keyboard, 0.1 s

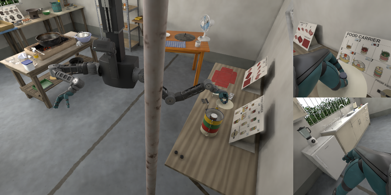R -662 922 943, -4 55 -83, -98 12 13, 96, tips 15 -12 123, 21 106 124, 4 106 125, -13 107 122. L 675 1018 1088, 30 78 -54, -91 7 -40, 8, tips 15 -31 124, 15 -63 125, 7 -45 63, -10 -43 56. Base. Camera 1219, 0 66 75, 100 1 0

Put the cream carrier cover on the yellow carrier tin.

L> a6 r23 s6 e2 x8
